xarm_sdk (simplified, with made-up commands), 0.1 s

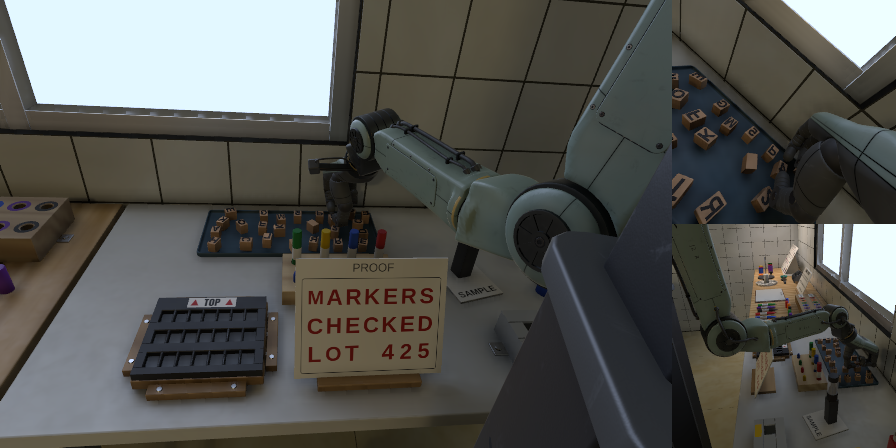R 481 327 20, 0 0 -100, 89 45 0, 9, tips 22 36 129, 24 77 131, 8 52 90, -13 49 80. Base. Camera -239 199 470, 83 14 -54, 22 -97 8
arm.set_servo_cartesian([481.1, 326.8, 20.1, -179.9, 0.0, 116.8])
arm.set_gripper_position(67)
arm.move_thumb(22.4, 36.4, 128.6)
arm.move_index(23.6, 76.8, 130.7)
arm.move_middle(7.8, 52.2, 90.0)
arm.move_ring(-13.2, 48.8, 79.8)
base.move(0.0, 0.0, 0.0)

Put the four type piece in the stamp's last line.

arm.set_servo_cartesian([481.0, 326.7, 20.0, -179.9, 0.0, 116.8])
arm.set_gripper_position(25)
arm.move_thumb(22.4, 40.4, 128.6)
arm.move_index(24.6, 71.8, 130.7)
arm.move_middle(7.7, 52.3, 89.5)
arm.move_ring(-13.1, 48.8, 79.8)
